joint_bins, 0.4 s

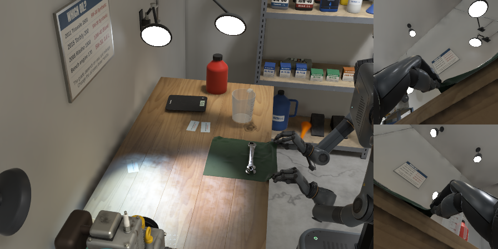R joints -18 33 -42 92 -128 -71 145, 410 -141 24, 98 -4 -17, 17 -2 98, 0, tips 15 40 124, 24 50 125, 6 49 125, -13 48 121. L joints 10 45 -78 90 -101 -91 135, 414 119 23, 98 -3 -18, -18 1 -98, 0, tips 15 -44 124, 24 -51 125, 6 -50 126, -13 -48 121. Torso joints 636. Base. Camera 544 1505 1126, 15 -83 -53, -98 -17 -1

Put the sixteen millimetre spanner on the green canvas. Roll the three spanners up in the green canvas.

111 138 139 174 166 179 92 0 128 128 128 128 128 128 128 128 128 128 128 128 129 153 131 178 167 160 99 0 128 128 128 128 128 128 128 128 128 128 128 128 129 128 128 128
